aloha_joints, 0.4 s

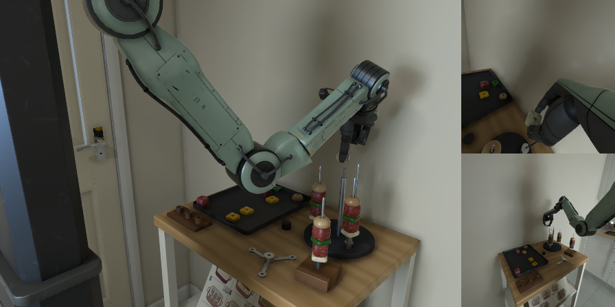R joints 20 31 95 31 -100 -28, 678 -89 241, -6 14 -99, 92 39 0, 18, tips 20 29 149, 21 79 150, 9 54 78, -14 51 69. Torso joints 791. Base. Camera -253 -614 584, 65 69 -32, 73 -69 -1
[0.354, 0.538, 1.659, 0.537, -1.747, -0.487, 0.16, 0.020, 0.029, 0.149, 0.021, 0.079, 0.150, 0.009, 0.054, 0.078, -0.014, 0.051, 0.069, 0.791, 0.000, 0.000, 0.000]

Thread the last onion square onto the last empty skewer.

[0.425, 0.597, 1.565, 0.570, -1.755, -0.565, 0.02, 0.021, 0.040, 0.146, 0.022, 0.069, 0.148, 0.009, 0.054, 0.077, -0.014, 0.052, 0.068, 0.791, 0.000, 0.000, 0.000]
